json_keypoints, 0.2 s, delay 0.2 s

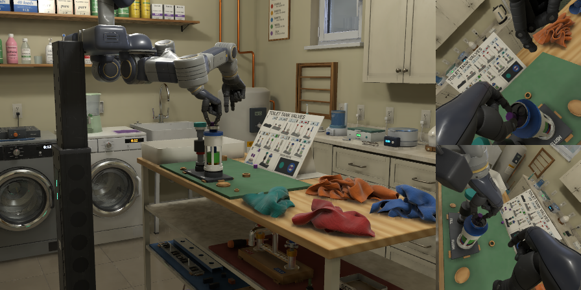R 439 -223 316, 0 0 -100, 71 70 0, 46, tips 15 5 124, 15 89 126, 6 43 74, -10 40 66, -21 39 60. L 440 -70 251, 0 0 -100, -98 19 0, 4, tips 16 -34 124, 16 -61 125, 6 -45 63, -10 -42 56, -22 -42 51. Base. Camera -468 -1840 451, 46 87 -15, 88 -47 0
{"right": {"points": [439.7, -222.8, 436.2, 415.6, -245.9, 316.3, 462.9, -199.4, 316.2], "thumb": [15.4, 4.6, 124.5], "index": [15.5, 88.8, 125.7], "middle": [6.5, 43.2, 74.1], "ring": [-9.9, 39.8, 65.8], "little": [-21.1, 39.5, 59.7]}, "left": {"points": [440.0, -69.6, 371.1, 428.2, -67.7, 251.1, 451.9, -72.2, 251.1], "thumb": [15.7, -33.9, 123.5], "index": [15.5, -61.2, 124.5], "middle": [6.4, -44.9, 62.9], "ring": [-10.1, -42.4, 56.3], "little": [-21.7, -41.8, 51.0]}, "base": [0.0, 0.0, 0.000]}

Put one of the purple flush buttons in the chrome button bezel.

{"right": {"points": [439.8, -222.9, 436.1, 415.7, -245.9, 316.1, 463.0, -199.5, 316.1], "thumb": [15.3, 4.7, 124.5], "index": [15.6, 89.4, 125.6], "middle": [6.5, 43.2, 74.2], "ring": [-9.9, 39.9, 65.6], "little": [-20.8, 39.5, 59.8]}, "left": {"points": [440.0, -69.0, 367.5, 430.0, -67.6, 247.5, 449.6, -71.3, 247.5], "thumb": [15.9, -41.3, 121.6], "index": [16.4, -54.2, 122.4], "middle": [6.3, -44.8, 63.2], "ring": [-10.2, -42.6, 56.1], "little": [-21.3, -41.7, 51.3]}}
